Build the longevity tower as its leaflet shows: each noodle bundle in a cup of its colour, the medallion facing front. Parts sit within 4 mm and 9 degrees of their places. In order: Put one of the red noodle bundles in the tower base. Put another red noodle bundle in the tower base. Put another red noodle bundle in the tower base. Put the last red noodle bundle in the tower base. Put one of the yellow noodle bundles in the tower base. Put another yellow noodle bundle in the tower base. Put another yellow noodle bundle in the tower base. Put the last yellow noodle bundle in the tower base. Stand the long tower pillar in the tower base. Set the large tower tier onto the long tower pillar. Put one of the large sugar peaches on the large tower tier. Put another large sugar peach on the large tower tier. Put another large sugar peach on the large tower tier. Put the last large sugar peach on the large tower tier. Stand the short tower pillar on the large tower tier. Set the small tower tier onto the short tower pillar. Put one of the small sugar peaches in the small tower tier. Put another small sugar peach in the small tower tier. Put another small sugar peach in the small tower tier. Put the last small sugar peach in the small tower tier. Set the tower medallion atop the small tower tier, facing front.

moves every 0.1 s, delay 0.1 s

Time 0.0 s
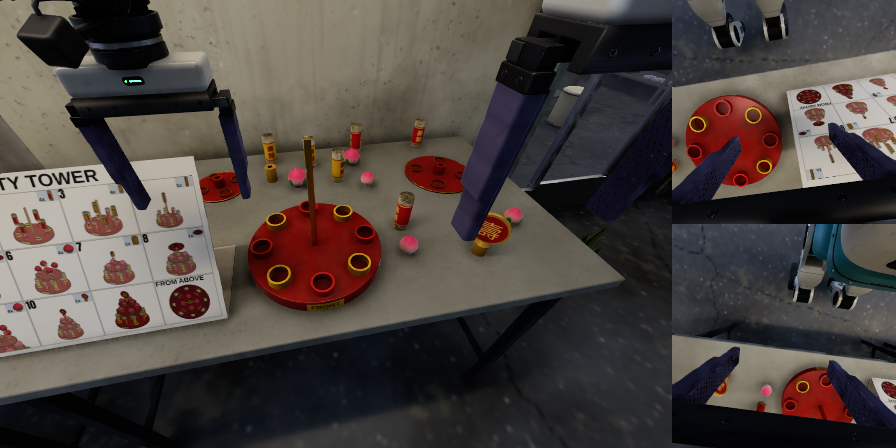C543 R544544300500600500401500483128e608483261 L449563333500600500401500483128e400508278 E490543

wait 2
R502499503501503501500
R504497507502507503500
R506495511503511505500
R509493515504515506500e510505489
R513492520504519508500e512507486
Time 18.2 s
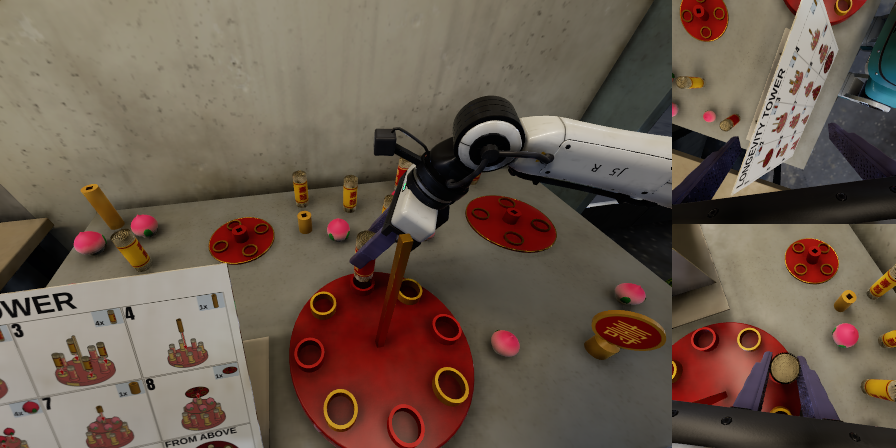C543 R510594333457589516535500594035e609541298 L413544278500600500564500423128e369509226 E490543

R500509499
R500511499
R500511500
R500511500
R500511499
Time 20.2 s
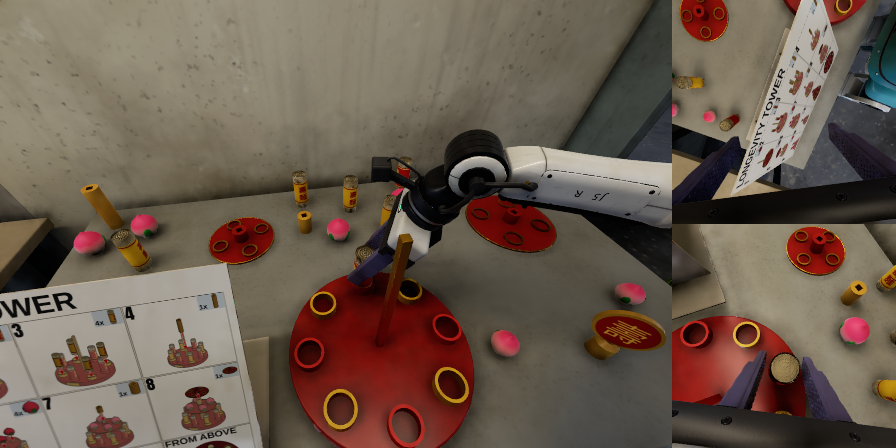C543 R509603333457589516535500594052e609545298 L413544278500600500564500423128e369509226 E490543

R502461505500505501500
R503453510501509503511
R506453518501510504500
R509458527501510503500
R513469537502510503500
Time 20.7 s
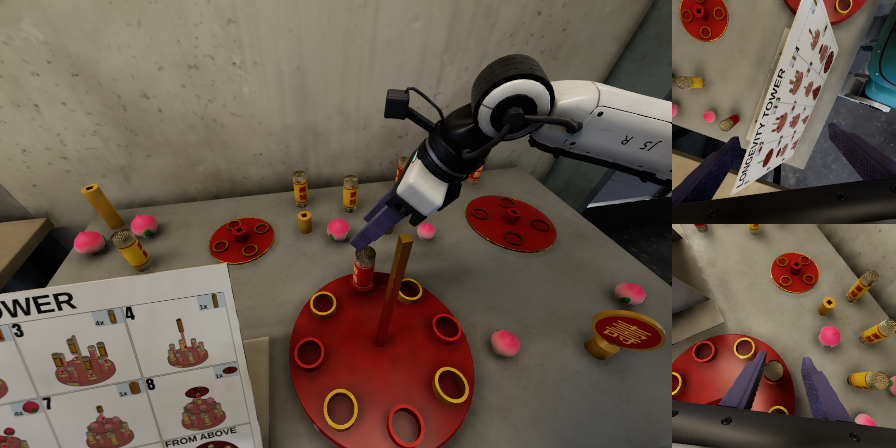C543 R511581338456587522546500589053e610537298 L413544278500600500564500423128e369509226 E490543

R516480545503510503500
R519492549502510503500
R519501551502511503500
R519507551503511503500e498504502
R519509550504510503500e498504502
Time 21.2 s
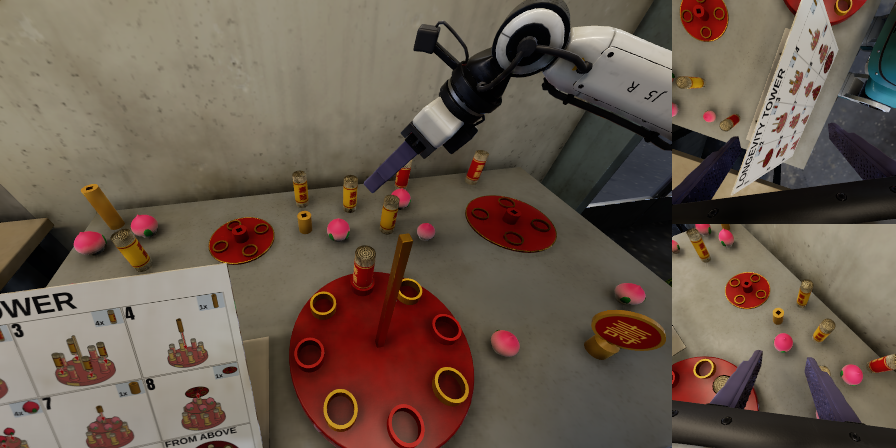C543 R521572362457584533562501578063e609536298 L413544278500600500564500423128e369509226 E490543

R519511550504510503500e495504504
R519513549504511502500
R519511550504511502500
R520511550504510502500
R520512550504510502500
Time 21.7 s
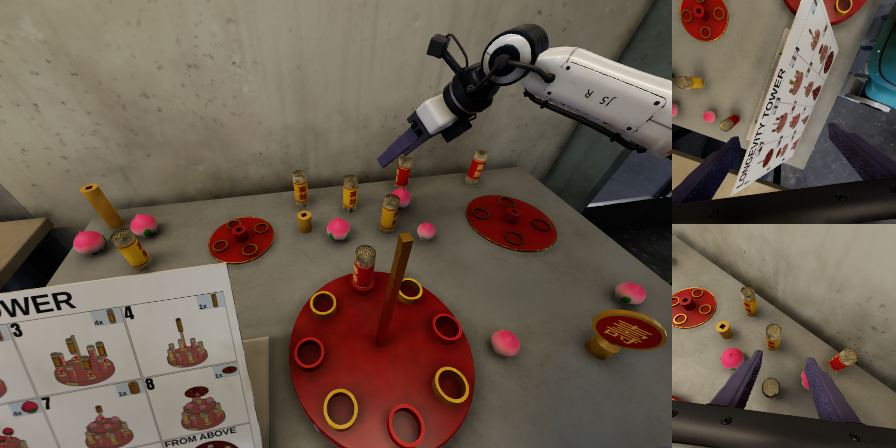C543 R532578390460579546576501565063e605538302 L413544278500600500564500423128e369509226 E490543

R519513550504511502500
R519512550504511502500
R519513548504510502500
R517513542504509501500
R514513535504508501500
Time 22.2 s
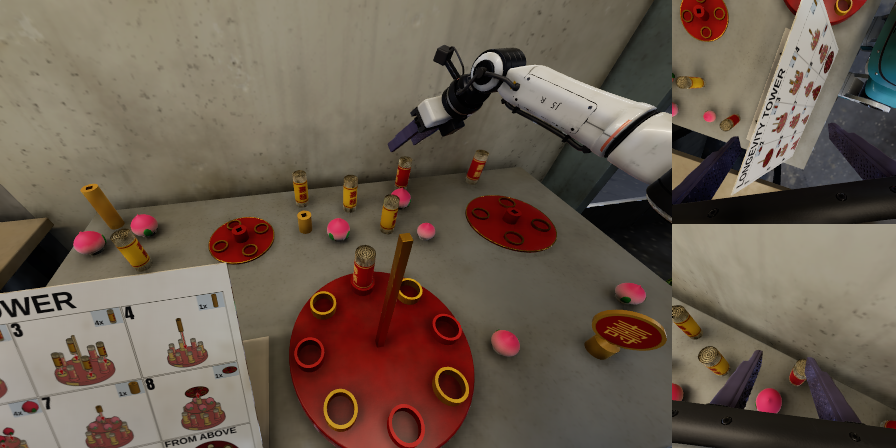C543 R543585417467575557587501549063e593542309 L413544278500600500564500423128e369509226 E490543

R508514523503506501500
R504514512502504500500
R502508505
hold
hold
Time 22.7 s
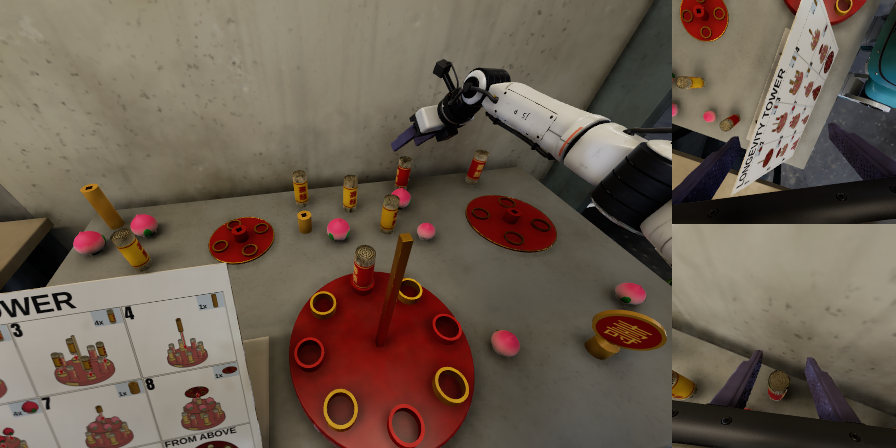C543 R547591428472573563591501541063e584545312 L413544278500600500564500423128e369509226 E490543

hold
hold
R499513500501500500500
R498526500
R499533500
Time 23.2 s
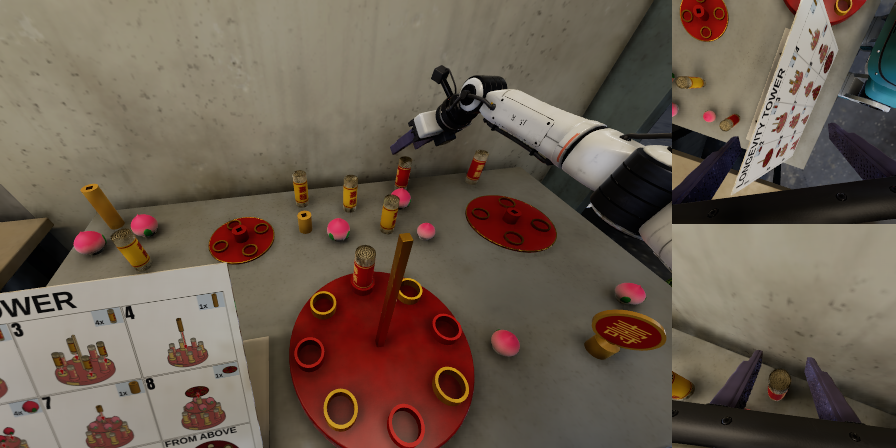C543 R547595428472572563591500541063e585546312 L413544278500600500564500423128e369509226 E490543

R499533500
R500528500
R500520500501500500460
R500511500501500500460
R500505500500500500460
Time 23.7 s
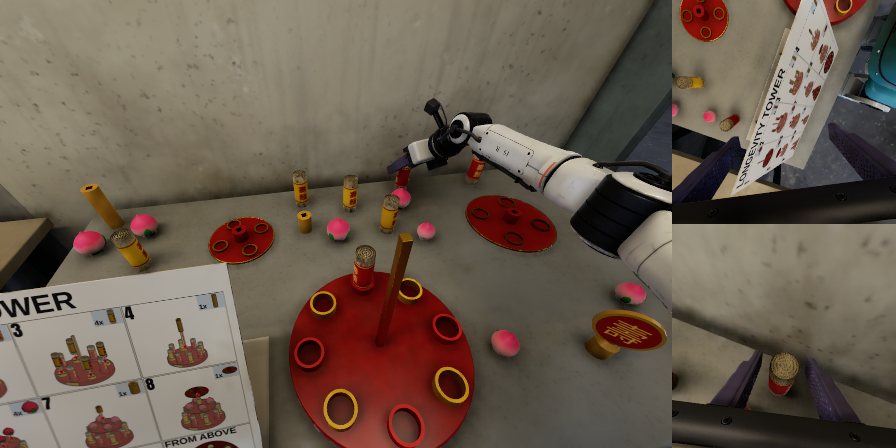C543 R547610428472571564591500541063e583553312 L413544278500600500564500423128e369509226 E490543

hold
R500500500500500500460
R500500500500500500463
hold
hold
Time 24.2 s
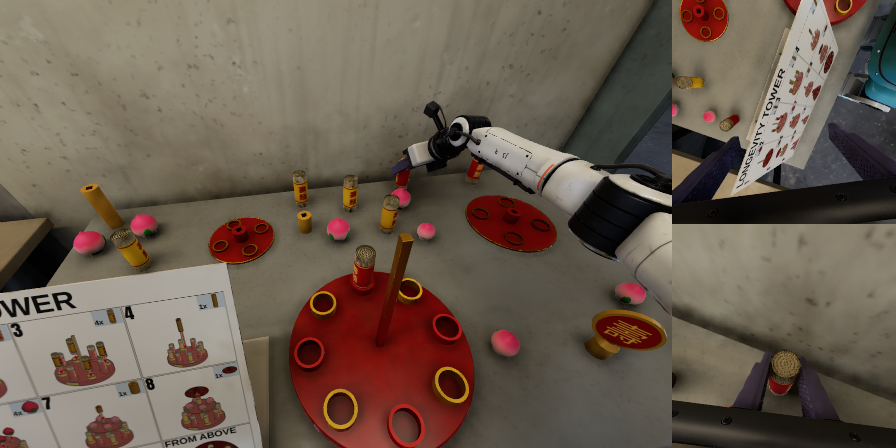C543 R547610428472572564591500541035e582554312 L413544278500600500564500423128e369509226 E490543

hold
hold
hold
R500487499500499500500
R499474497500496500500
R498463488500491500500
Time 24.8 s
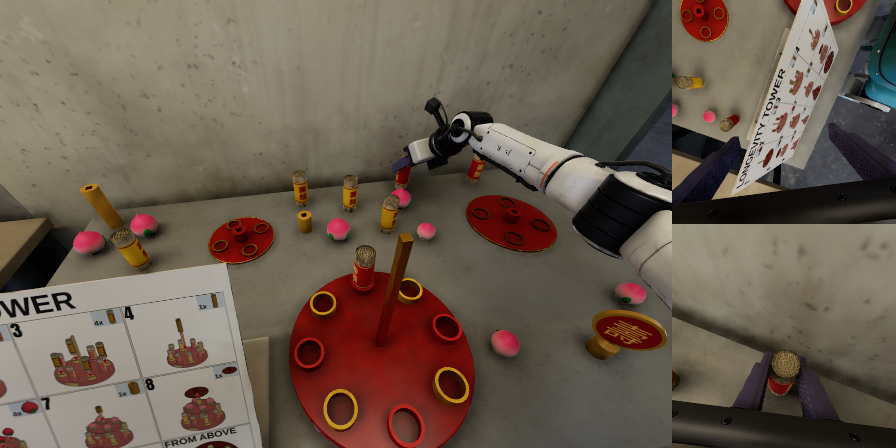C543 R547607427471571564591500542035e583553312 L413544278500600500564500423128e369509226 E490543

R497460476500487500500
R498465464500485500500
R497473456499484500500
R496482451499484501500
R496488448499484501500
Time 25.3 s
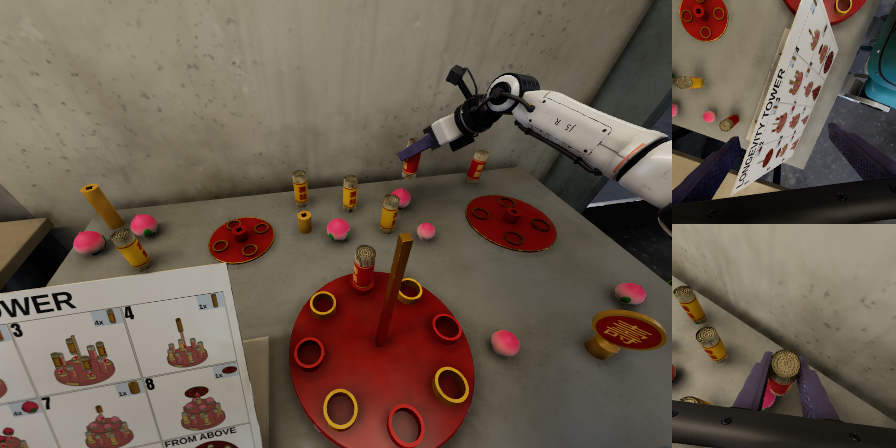C543 R545589410456572555577499563035e599547305 L413544278500600500564500423128e369509226 E490543

R497492446499484500500
R497495445499484500500
R497497445499484501500e526497474
R497497445499483501500e524495473
R497498445499483500500
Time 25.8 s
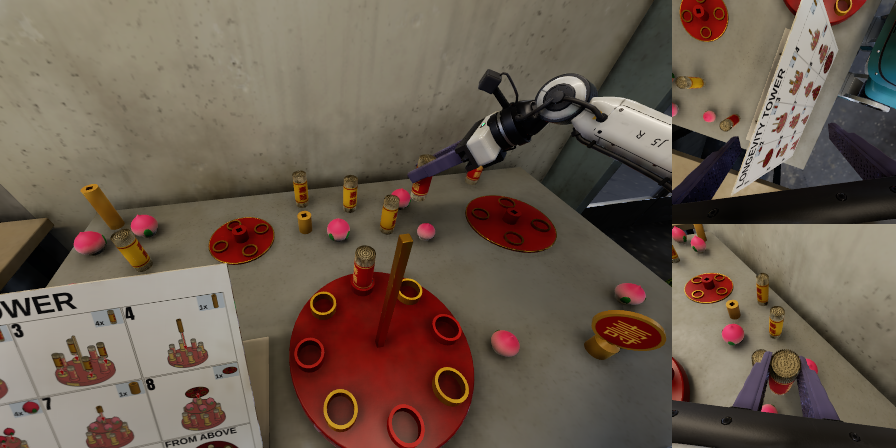C543 R543585381442571540556499583035e617547290 L413544278500600500564500423128e369509226 E490543

R498498445499484500500
R498497445499484500500
R498497445499484500500
R498498445499484500500
R498498444499484501500
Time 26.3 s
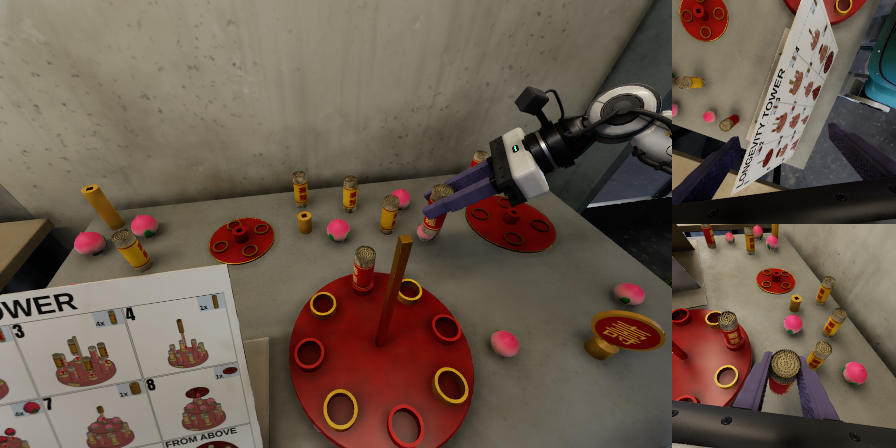C543 R542584350434572521529499596035e627545276 L413545278500600500564500423128e369509226 E490543

R498499444499484501500
R499501445499484500500
R499504446499484500500
R499508447499484500500
R499513456499486500500
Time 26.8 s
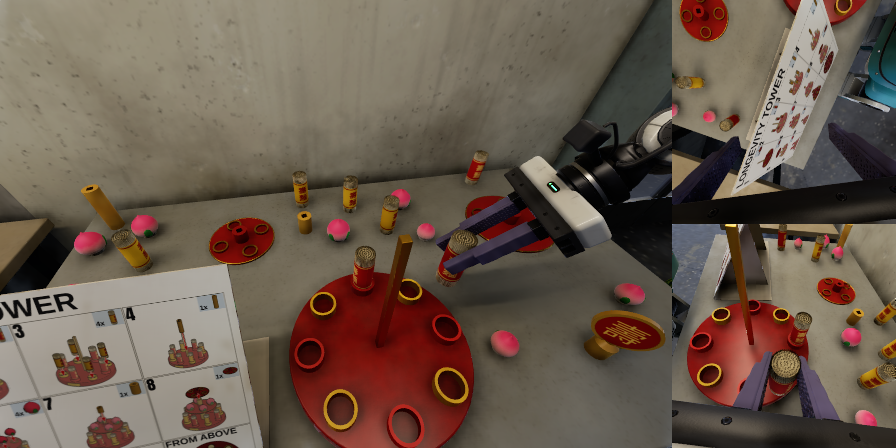C543 R541585320431572500499499600035e633541262 L413545278500600500564500423128e369509226 E490543

R500518467499488500500
R500520481499492500500
R500517492500496500500
R500510498
hold
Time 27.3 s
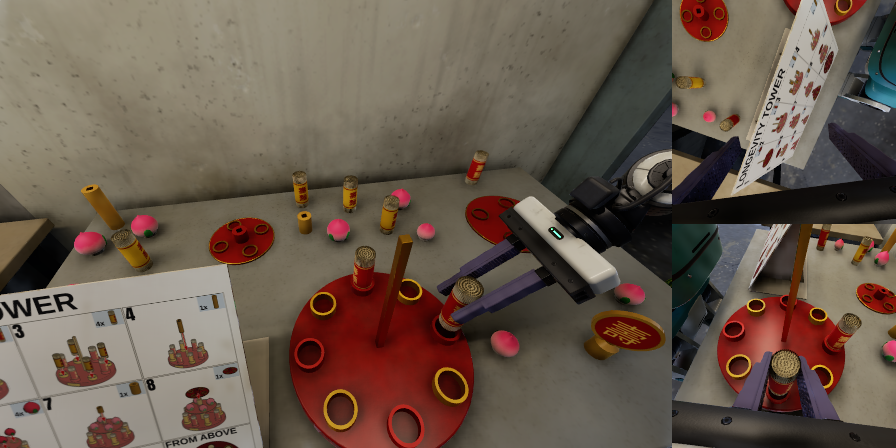C543 R541594307431572489483500599035e634540257 L413545278500600500564500423128e369509226 E490543

R500500500500500500500
R500500500
R500501500
R501505501
R501510501500500501500
R501511501
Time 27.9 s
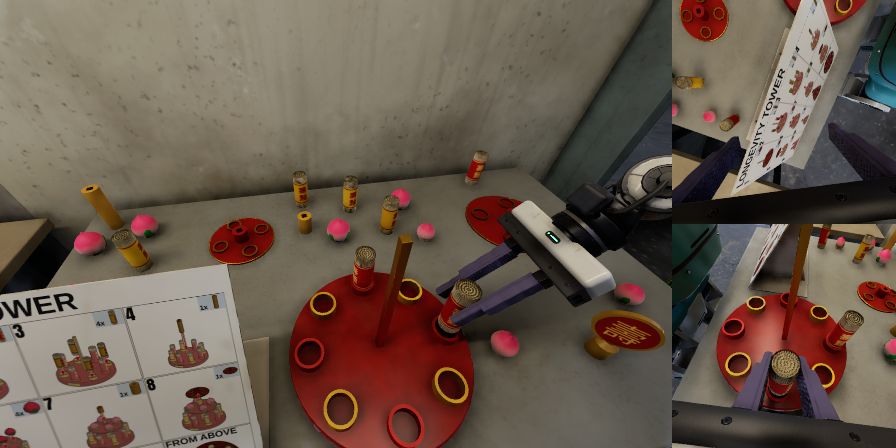C543 R541596308431572489483500599035e634540257 L413545278500600500564500423128e369509226 E490543

R500511500
R500511500
R500511500
R501509500
R501506500
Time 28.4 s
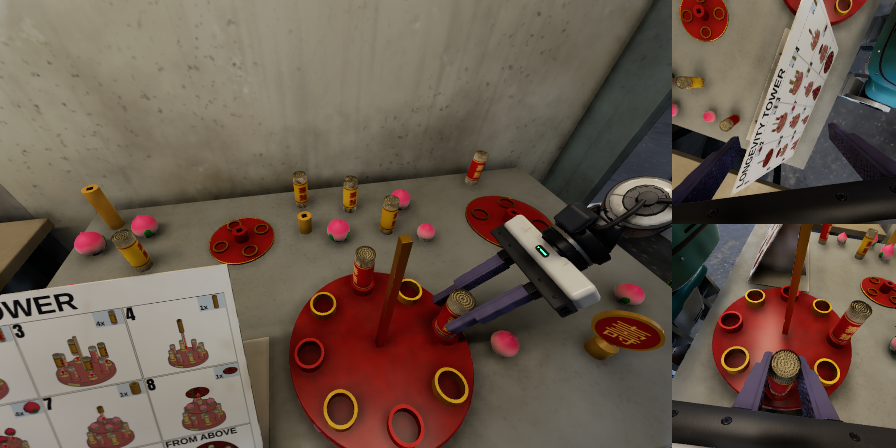C543 R541602308431571488483500599035e634541258 L413545278500600500564500423128e369509226 E490543

R500503500
hold
hold
R500501500500500500517
hold
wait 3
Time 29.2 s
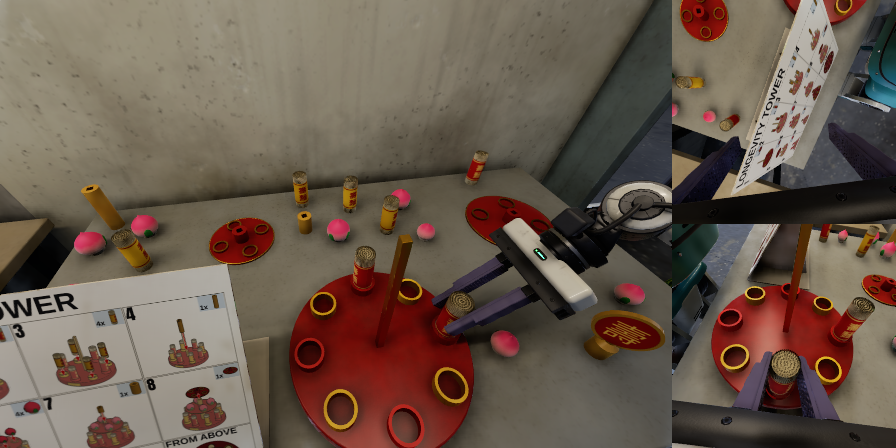C543 R541603308431571489483500599041e634541258 L413545278500600500564500423128e369509226 E490543

hold
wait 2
R500488500
R501475501500501500500
R504464503500505500500
R507456505500508500500
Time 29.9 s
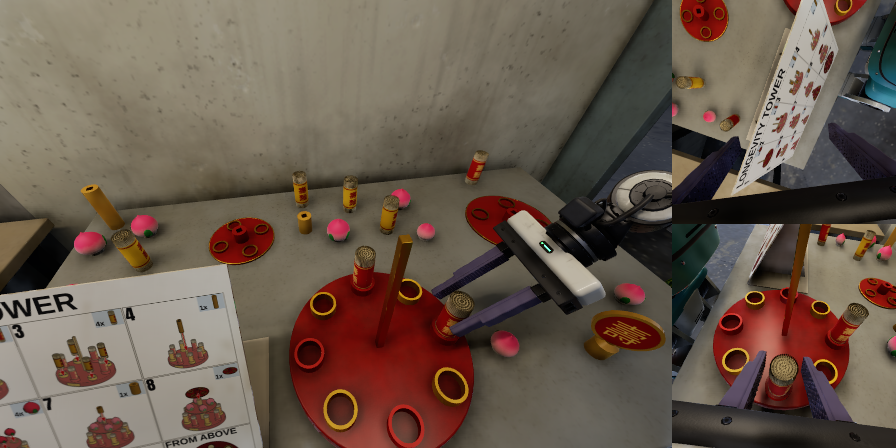C543 R541598308431571489484500599052e634540257 L413545278500600500564500423128e369509226 E490543

R515456507500509500500
R523460511500509500500e504494482
R530466515499509501500e502497484
R536473517499510501500e502497484
R540480518500510500500
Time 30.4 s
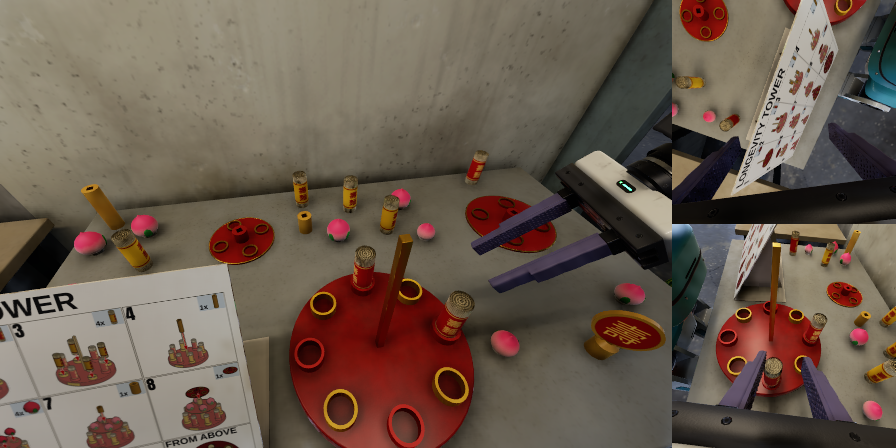C543 R552575313430571501501499600052e636535247 L413544278500600500564500423128e369509226 E490543

R542485519500509500500
R544490520500509500500
R544492521500509500500
R545493520500510499500
R544495520500510499500
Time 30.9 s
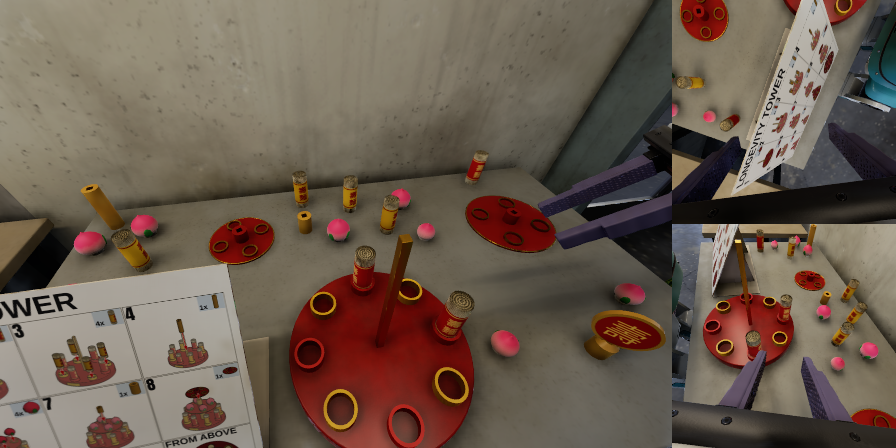C543 R575567324431571514520500598052e636534242 L413545278500600500564500423128e369509226 E490543

R539497518500509500500
R532500515500507500500
R521506510500504499500
R510511504500502499500
R504508502
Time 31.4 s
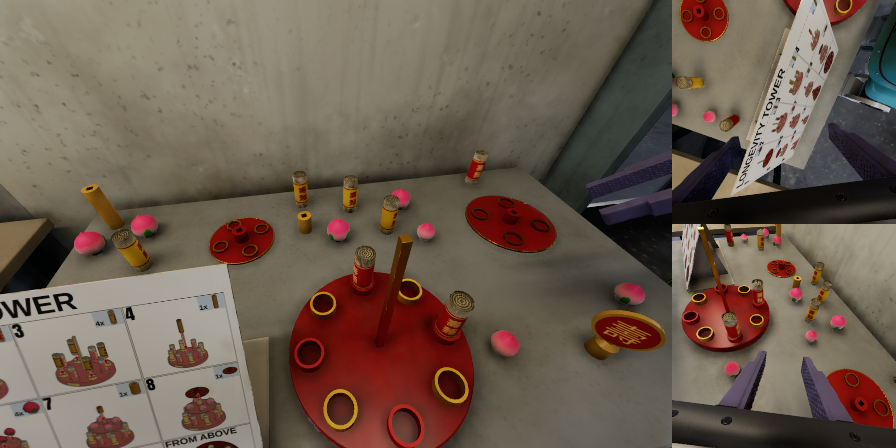C543 R595566332434571524534500594052e636534243 L413545278500600500564500423128e369509226 E490543

hold
hold
hold
B499500504
B496500517
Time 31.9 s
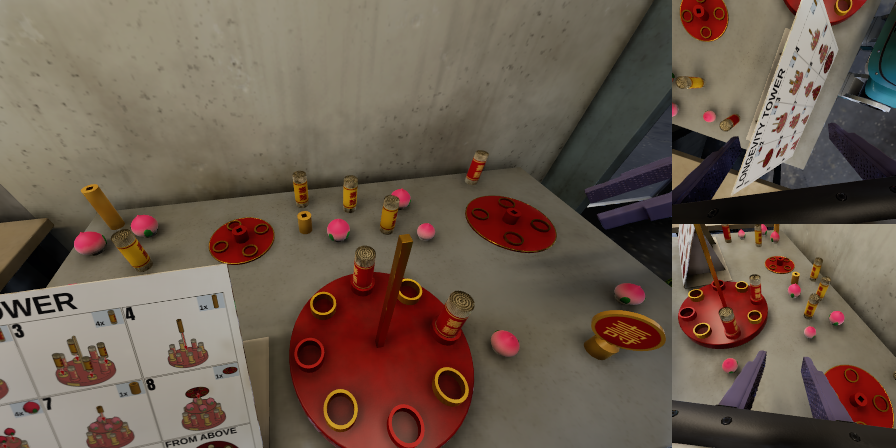C543 R596568332434571524534500594052e636534242 L413545278500600500564500423128e369509226 E490543

B491500533
R498500500 L499500499 B487499548
L499500498 B485499559
R499500500 B484499564
B484499564
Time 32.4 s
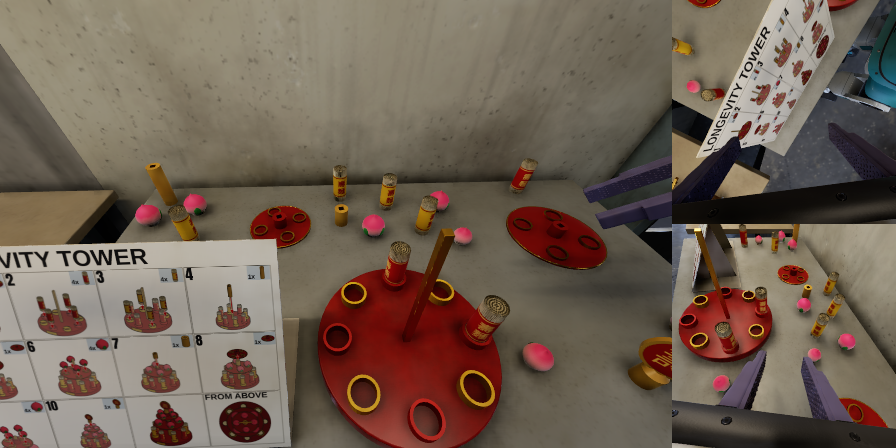C543 R596568333434571524534500594052e637534240 L413545278500600500564500423128e369509230 E490543

B485499559
B488500548
B492500534
R501500500 B496500518
L501500501
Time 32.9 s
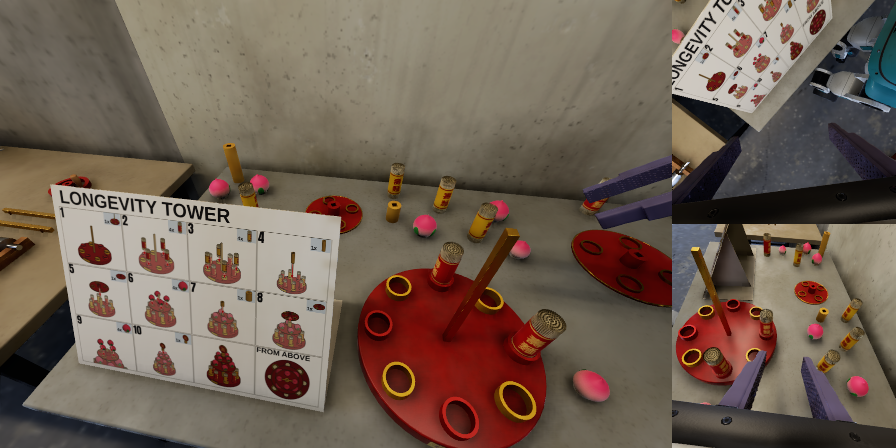C543 R595568333434572524534500594052e636534242 L413545278500600500564500423128e369509227 E490543

R502500500 L501500501
R501500500
hold
hold
hold
R502490502500501500500
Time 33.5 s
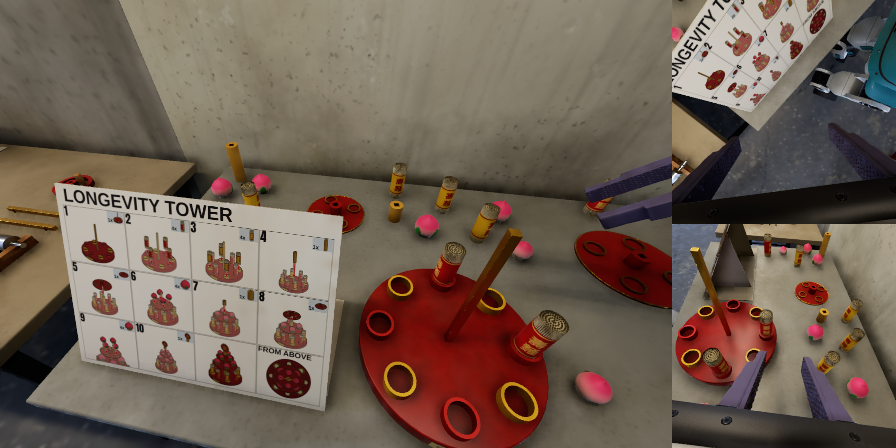C543 R596568332434571524534500594052e636534242 L413545278500600500564500423128e369509226 E490543

R505481505500503500500
R514488514500509501500
R524500524501515502500
R529507528501518502500
R530508528501518501511
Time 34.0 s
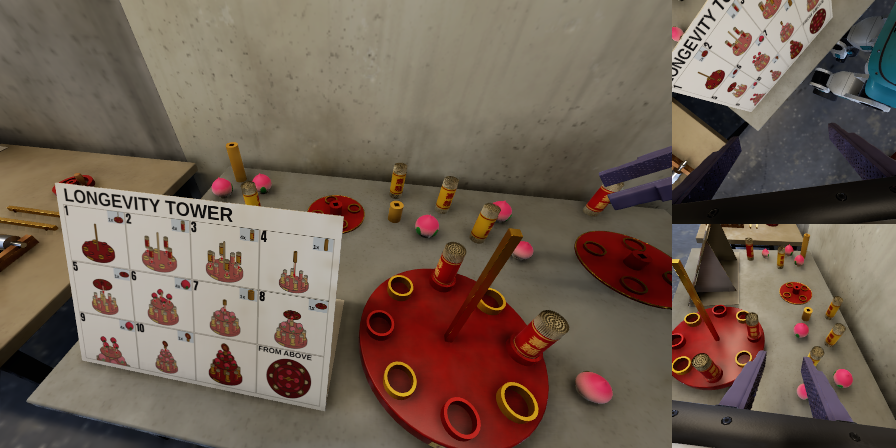C543 R602564339437570533547500588052e636534244 L413545278500600500564500423128e369509226 E490543

R529508528501518501500
R529510528501519501500
R530510527502519501500
R530510527502518501500
R530510527502518501500
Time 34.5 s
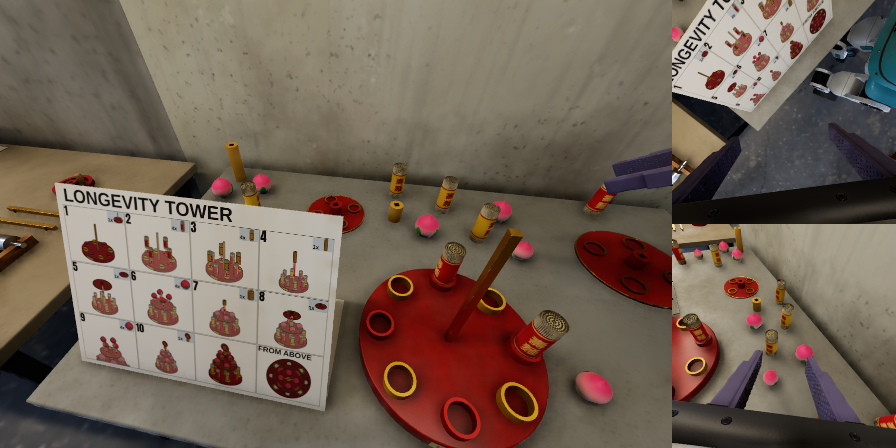C543 R619569354451568554574500567063e636534245 L413545278500600500564500423128e369509226 E490543

R530510527502518500500
R530510526501518500500
R530509526502518501500
R530510526502519500500
R530511525502519500500
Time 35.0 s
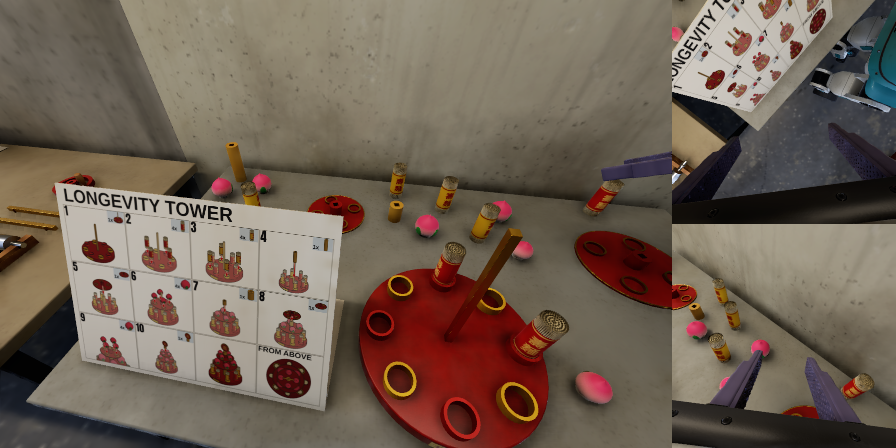C543 R636574369471565570592501538063e636535249 L413545278500600500564500423128e369509226 E490543

R531509526502518500500
R531509526502518500500
R531510525502518500500
R531510524502518499500
R531510524502519499500
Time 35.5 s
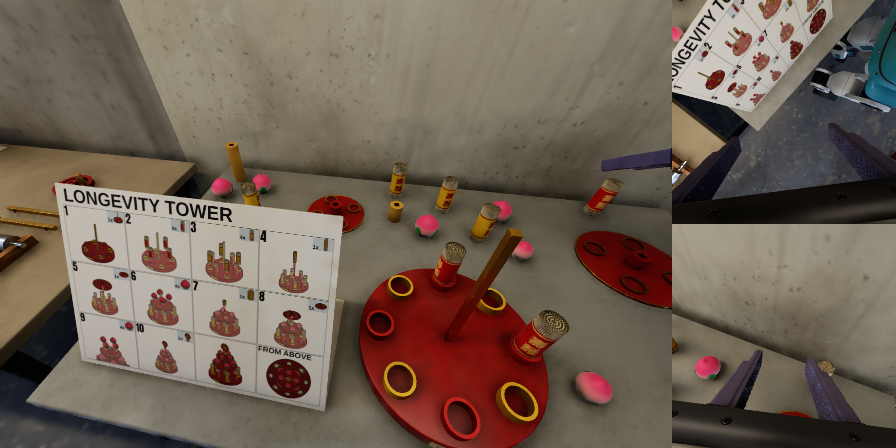C543 R653580383496563578600501504063e634540258 L413545278500600500564500423128e369509226 E490543

R531510525502519499500
R531511524502519499500
R530512523502518499500e485508531
R526512520502516499500
R521510516502514499500
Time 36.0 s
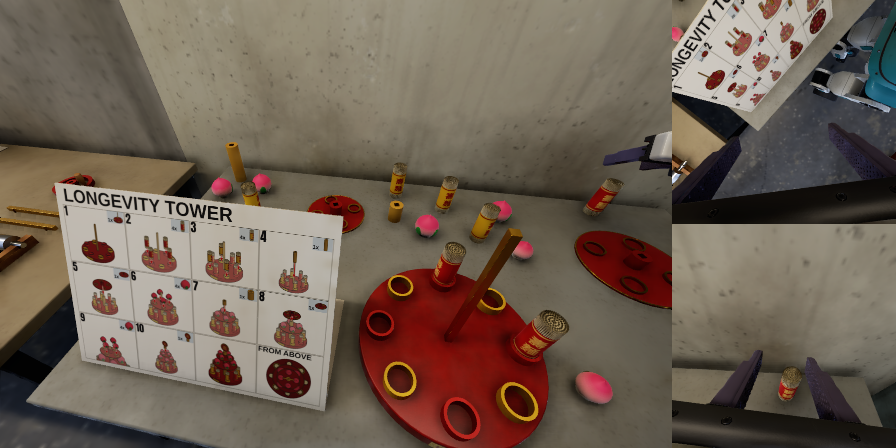C543 R670587395523560576595500470063e628546274 L413545278500600500564500423128e369509226 E490543

R514512510501510499500
R508512505500505499500
R503508502500502499500
hold
R500500500
